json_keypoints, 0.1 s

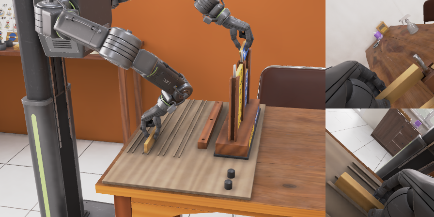R 361 -144 807, 0 0 -100, -100 -4 0, 9, tips 13 27 105, 20 49 106, 6 49 106, -8 34 55, -18 33 50. L 629 103 1060, 22 1 -98, -98 0 -22, 6, tips 12 -29 105, 20 -48 105, 5 -47 105, -8 -36 47, -18 -35 43. Base. Camera 828 -1475 1479, -28 88 -38, 96 29 -3
{"right": {"points": [361.1, -144.2, 927.3, 375.6, -143.3, 807.4, 346.7, -144.4, 807.3], "thumb": [13.0, 27.2, 104.9], "index": [20.3, 48.6, 106.1], "middle": [5.6, 48.9, 105.8], "ring": [-8.3, 33.9, 55.3], "little": [-17.9, 32.7, 50.1]}, "left": {"points": [602.7, 101.7, 1177.0, 616.6, 102.6, 1057.1, 641.9, 102.6, 1062.8], "thumb": [12.3, -29.0, 104.7], "index": [19.6, -47.8, 105.3], "middle": [5.1, -47.3, 104.9], "ring": [-8.2, -36.4, 47.0], "little": [-18.4, -35.3, 42.9]}, "base": [0.0, 0.0, 0.000]}

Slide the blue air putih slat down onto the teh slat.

{"right": {"points": [360.0, -143.9, 926.8, 369.8, -143.2, 806.8, 349.8, -143.9, 806.8], "thumb": [13.0, 29.2, 103.9], "index": [20.3, 45.6, 105.1], "middle": [5.6, 47.9, 104.8], "little": [-17.7, 32.8, 50.1]}, "left": {"points": [603.0, 101.0, 1174.1, 615.0, 102.3, 1054.3, 634.7, 102.3, 1058.0], "thumb": [13.9, -46.1, 97.9], "index": [18.6, -39.7, 101.6], "middle": [4.5, -37.7, 99.5], "ring": [-8.3, -36.5, 46.7], "little": [-18.2, -35.6, 43.0]}}
